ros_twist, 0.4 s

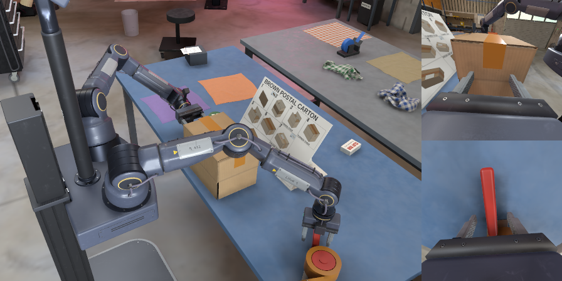R 560 -542 31, 0 0 -100, 68 -73 0, 69. L 474 98 125, 0 -99 -14, -100 0 0, 80. Base. Camera -169 -1072 1083, 41 68 -61, 86 -51 1

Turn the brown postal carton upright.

right_twist: {linear: {x: -0.001, y: -0.001, z: 0.105}, angular: {x: 0.01, y: 0.01, z: 0.00}}
right_gripper: {position: 0.070}
left_twist: {linear: {x: 0.000, y: 0.000, z: 0.000}, angular: {x: 0.00, y: 0.00, z: 0.00}}
left_gripper: {position: 0.080}
cmd_vel: {linear: {x: 0.000, y: 0.000}, angular: {z: 0.000}}
